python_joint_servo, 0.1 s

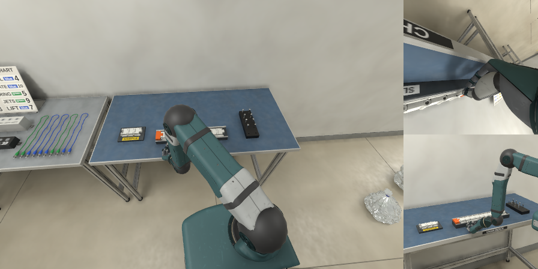R joints -29 67 112 -61 -125, 593 249 899, 100 -1 -5, -2 73 -68, 0, tips 15 37 125, 16 57 126, 6 45 65. Torso joints 768. Base. Camera 14 159 1712, 60 -12 -79, -19 -98 0
arm.servo_j([-0.499, 1.161, 1.948, -1.072, -2.188])
arm.gripper.move(0.000)
arm.move_thumb(0.015, 0.037, 0.125)
arm.move_index(0.016, 0.057, 0.126)
arm.move_middle(0.006, 0.045, 0.065)
torso.move(0.768)
base.move(0.000, 0.000, 0.000)

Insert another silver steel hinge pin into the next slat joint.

arm.servo_j([-0.491, 1.157, 1.931, -1.039, -2.204])
arm.move_thumb(0.016, 0.044, 0.123)
arm.move_index(0.017, 0.051, 0.124)
arm.move_middle(0.006, 0.045, 0.064)
